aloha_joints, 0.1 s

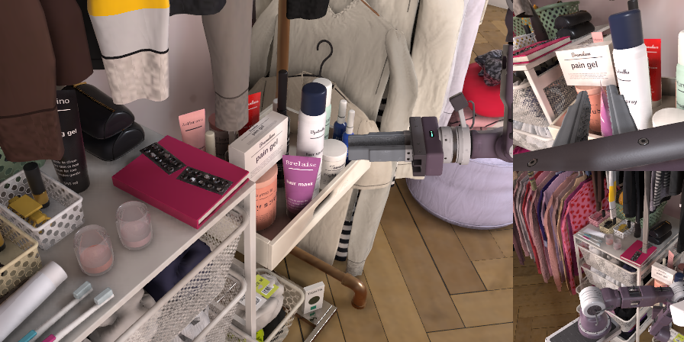R joints 27 94 5 113 -64 -89 -26, 559 39 177, 75 65 -14, 65 -76 0, 23. Camera 82 695 798, 57 -50 -65, -66 -75 0
[0.467, 1.642, 0.086, 1.964, -1.124, -1.546, -0.459, 0.21]

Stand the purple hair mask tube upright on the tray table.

[0.469, 1.618, 0.073, 1.988, -1.131, -1.536, -0.454, 0.54]
